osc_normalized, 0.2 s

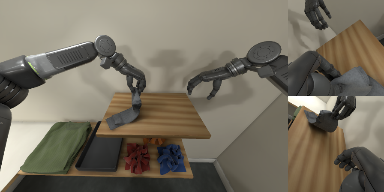R 450 -260 453, 5 13 -99, 34 93 14, 70, tips 14 4 124, 21 89 125, 4 89 126, -13 89 122, -27 89 109. L 462 31 456, 1 -3 -100, -11 99 -3, 4, tips 18 -35 125, 22 -54 127, 4 -54 126, -13 -47 121, -28 -49 109. Base. Head 0 35. Camera 80 -2 707, 81 0 -58, 0 -100 0

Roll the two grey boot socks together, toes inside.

[0.000, 0.000, 0.000, 0.000, 0.000, 0.000, -0.46, 0.000, 0.000, 0.000, 0.000, 0.000, 0.000, 0.000, 0.000, 0.000, 0.000, 0.000, 0.000, 0.000, 0.000, 0.000, 0.048, -0.083, 0.046, 0.023, 0.006, -0.130, 1.00, 0.000, 0.000, 0.000, 0.000, 0.000, 0.000, 0.000, 0.000, 0.000, 0.000, 0.000, 0.000, 0.000, 0.000, 0.000, 0.000, 0.000, 0.000, 0.000, 0.000]
